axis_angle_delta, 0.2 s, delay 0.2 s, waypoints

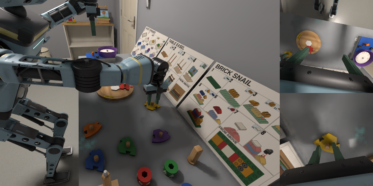R 697 -260 28, 0 -1 -100, -100 -1 0, 36. L 432 86 314, 0 0 -100, 0 100 0, 110. Base. Camera 435 -776 488, 27 77 -58, 96 -29 7

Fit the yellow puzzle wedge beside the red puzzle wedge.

right position: -0.1 0.0 -0.8; rotation: 0.54 -0.84 -0.01 0.1
left position: 0.0 0.0 0.0
base: 0.0 0.0 0.0
